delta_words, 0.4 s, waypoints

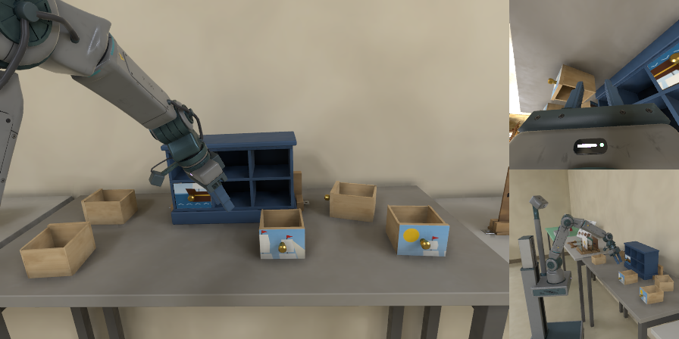R -89 294 691, 36 89 28, -56 -4 83, 39. Base. Camera 416, -2 30 95, 100 5 0

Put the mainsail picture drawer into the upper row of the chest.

R right 65 down 7 near 41 tipnear 1 cw 32 tipright 6
